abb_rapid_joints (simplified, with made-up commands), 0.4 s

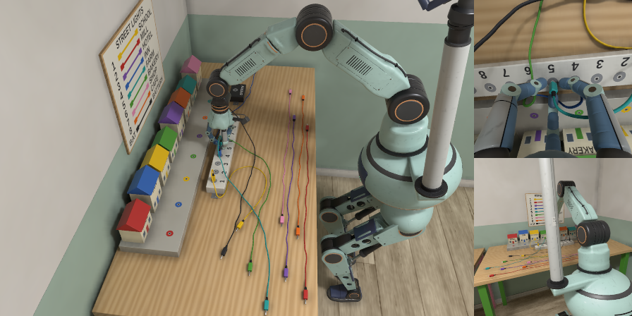R joints 0 38 84 1 47 -55, 552 -2 819, 1 1 -100, 58 82 1, 23, tips 0 -20 147, 17 10 147, -17 10 147. Torso joints 211. Base. Camera 329 1078 1790, 11 -71 -69, -99 -13 -2
MoveAbsJ [0.3,38.1,84.0,0.5,47.1,-55.4], v10, fine, tool0;
g_MoveTo 23.1;
Set_thumb [0.0,-19.8,147.1];
Set_index [16.8,10.1,146.8];
Set_middle [-16.6,9.9,146.7];
Set_torso [210.7];
Set_base [0.0,0.0,0.0];

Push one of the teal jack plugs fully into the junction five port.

MoveAbsJ [0.4,36.9,83.7,0.4,48.7,-55.9], v20, fine, tool0;
g_MoveTo 12.3;
Set_thumb [0.0,-13.9,146.7];
Set_index [11.4,6.8,146.9];
Set_middle [-12.5,6.7,146.6];
Set_base [0.1,0.0,0.0];
